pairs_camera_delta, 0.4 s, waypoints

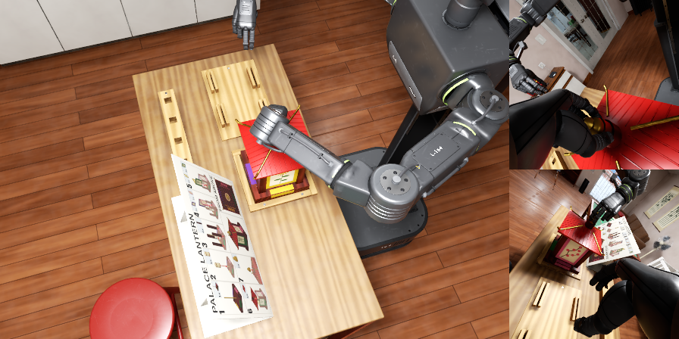R -13 -377 1313, 0 44 90, -9 89 -44, 51, tips 13 8 105, 20 71 106, 5 71 105, -8 34 56, -18 33 50. L 61 -103 1203, -2 43 90, -19 88 -43, 19, tips 23 -24 104, 20 -58 106, 2 -54 105, -8 -36 47, -18 -35 43. Base. Camera 1296, 1 -44 -90

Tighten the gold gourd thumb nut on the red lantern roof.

R: position x=+1 y=+0 z=-1 rotation rx=+0.1 ry=+0.0 rz=+0.0 grip=-1 thumb thumb_x=+0 thumb_y=+0 thumb_z=+0 index index_x=+0 index_y=+0 index_z=+0 ring ring_x=+0 ring_y=+0 ring_z=+0 little little_x=-1 little_y=+0 little_z=-1 | L: position x=+3 y=+0 z=-1 rotation rx=-0.6 ry=+1.4 rz=+2.3 grip=+6 thumb thumb_x=-1 thumb_y=+3 thumb_z=+0 index index_x=+0 index_y=-3 index_z=+0 middle middle_x=+0 middle_y=-3 middle_z=+0 ring ring_x=+0 ring_y=+0 ring_z=+0 little little_x=+0 little_y=+1 little_z=+1 | base forward=+0 left=+0 turn_left=+0.0
